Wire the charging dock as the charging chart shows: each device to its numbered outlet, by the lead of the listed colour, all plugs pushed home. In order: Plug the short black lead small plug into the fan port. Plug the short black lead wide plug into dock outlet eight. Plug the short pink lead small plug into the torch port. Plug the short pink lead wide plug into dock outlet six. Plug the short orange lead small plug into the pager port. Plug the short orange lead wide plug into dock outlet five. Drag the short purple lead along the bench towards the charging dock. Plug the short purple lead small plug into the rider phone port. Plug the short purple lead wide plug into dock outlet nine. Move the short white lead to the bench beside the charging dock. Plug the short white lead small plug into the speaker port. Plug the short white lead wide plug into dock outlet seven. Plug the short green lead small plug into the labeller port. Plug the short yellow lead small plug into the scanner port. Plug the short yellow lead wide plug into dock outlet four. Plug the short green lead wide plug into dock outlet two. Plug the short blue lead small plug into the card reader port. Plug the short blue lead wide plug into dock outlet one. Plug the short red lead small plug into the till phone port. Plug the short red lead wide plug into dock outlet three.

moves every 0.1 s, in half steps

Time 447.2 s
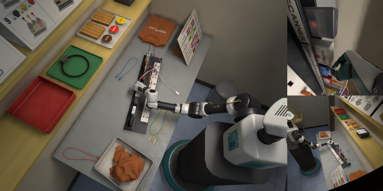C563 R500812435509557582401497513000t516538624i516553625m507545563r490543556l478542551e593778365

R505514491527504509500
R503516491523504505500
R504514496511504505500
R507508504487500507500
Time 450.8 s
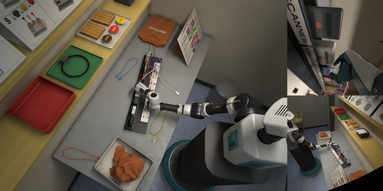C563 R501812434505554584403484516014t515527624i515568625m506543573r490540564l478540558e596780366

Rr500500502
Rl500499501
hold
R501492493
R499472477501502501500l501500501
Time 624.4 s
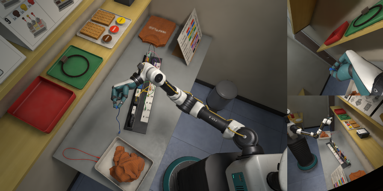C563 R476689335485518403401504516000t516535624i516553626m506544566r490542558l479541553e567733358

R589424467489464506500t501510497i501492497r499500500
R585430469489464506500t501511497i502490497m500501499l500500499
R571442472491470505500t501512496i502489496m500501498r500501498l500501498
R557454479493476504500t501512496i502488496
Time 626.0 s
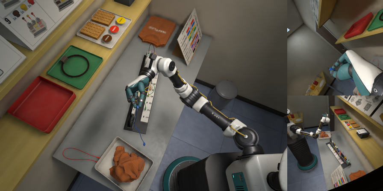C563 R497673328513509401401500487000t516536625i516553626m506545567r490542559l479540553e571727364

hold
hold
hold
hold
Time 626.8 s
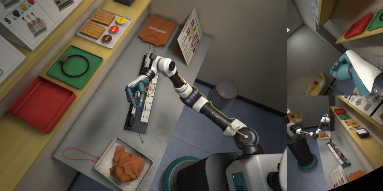C563 R497673328513509401401500487000t516536625i516553626m506545567r490542559l479540553e571727364

hold
hold
hold
hold
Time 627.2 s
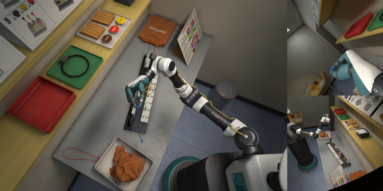C563 R497673328513509401401500487000t516536625i516553626m506545567r490542559l479540553e571727364

hold
hold
hold
hold
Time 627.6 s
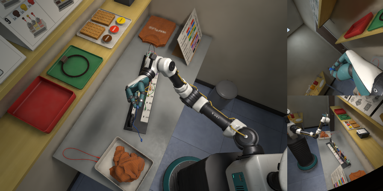C563 R497673328513509401401500487000t516536625i516553626m506545567r490542559l479540553e571727364

hold
hold
hold
hold
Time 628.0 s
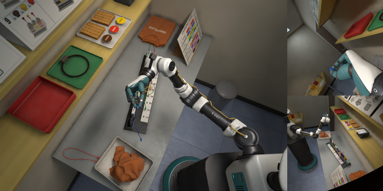C563 R497673328513509401401500487000t516536625i516553626m506545567r490542559l479540553e571727364

hold
hold
hold
hold
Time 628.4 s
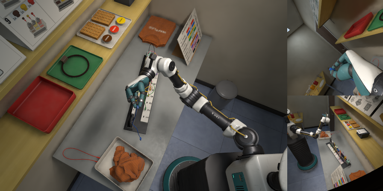C563 R497673328513509401401500487000t516536625i516553626m506545567r490542559l479540553e571727364

hold
hold
hold
R508496494500498500500
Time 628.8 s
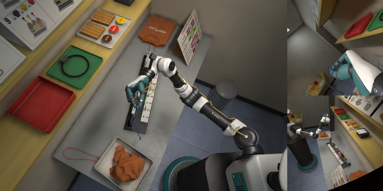C563 R497673328513509401401500487000t516536625i516553626m506545567r490542559l479540553e571727364

R532494479508486503500
R559490462518472504500
R585486446526460507500
R599486439530454509500t500509498i501492498
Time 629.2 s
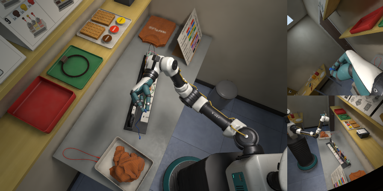C563 R507672323528519406404500471000t516536625i516553626m506545567r490542559l479540553e570725363

R597488440529452512500t501510497i502490497m500500499
R587488446527456513500t501511497i502489497m500500498r500501499l500501499
R570490457523462513500t501512496i502488496m500500497r500501498
R554492465515472510500t501513496i502487496l500501498
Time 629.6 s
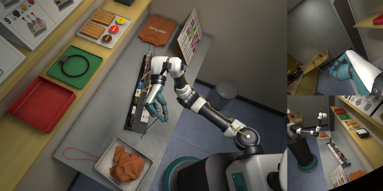C563 R525671313551538423417500445000t516536625i517553626m506545565r490543558l478541553e565721359

R533494481508482507500i502486495
R515496490t501510497i501490497r500500499
Rt501507498i500494498
Rm500500502r500500501l500499501
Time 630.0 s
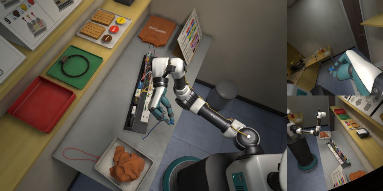C563 R529671311556542429421500438000t516535625i516553626m506545564r490543556l478542551e563720358

Rt501508497r500499502l501499502
Rt501508498m500500502
hold
R504496495
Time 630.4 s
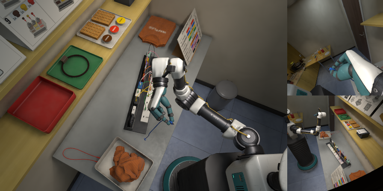C563 R529671311556542429421500438000t516536625i516553626m506544566r490542558l479541553e563720358

hold
hold
hold
hold
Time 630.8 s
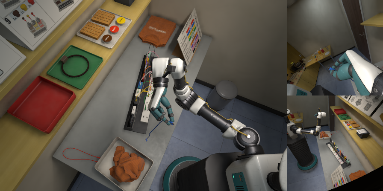C563 R529671311556542429421500438000t516536625i516554626m506545566r490542558l479541553e563720358

hold
hold
hold
hold
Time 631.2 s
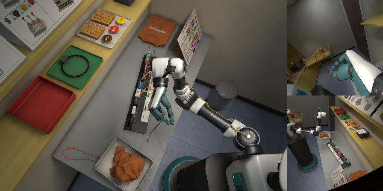C563 R529671311556542429421500438000t516536625i516554626m506545566r490542558l479541553e563720358

R503532496
R503568496501498502500
R502586499i501491497m500500501r500500501
R502578499500498500500i501492498
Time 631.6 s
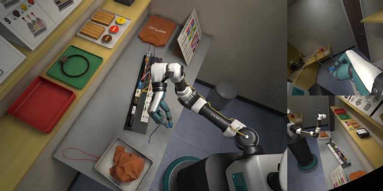C563 R529682311556543429422500438000t516536625i516553626m506544566r490542559l479541553e569727362

R504556498
R503534496
R502518495t501509497
R502516495t501508497
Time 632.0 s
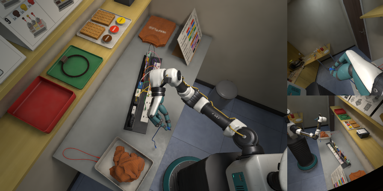C563 R529691311557542429422500437000t516535625i516552626m506545567r490542559l479541553e574731365

R503518496t501509497
R502518499i501494498
R502518499499500498500
R502518499
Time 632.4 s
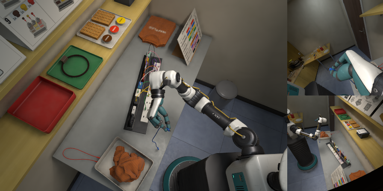C563 R529696311557542429422500437000t516535625i517552626m506545567r490542559l479541553e577733366

R504518498
R504518498
R504518498
R504518500500498500500
